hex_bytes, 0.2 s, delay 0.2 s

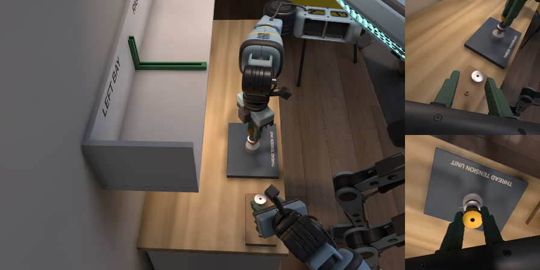R 92 924 733, -1 100 1, 48 1 -88, 27. L 99 902 491, -27 62 74, 94 1 33, 42. Base. Camera 1020, -5 78 62, 100 6 0

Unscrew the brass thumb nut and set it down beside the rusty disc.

7FF8018008128117ADFFF8008008008008008009DD800800800
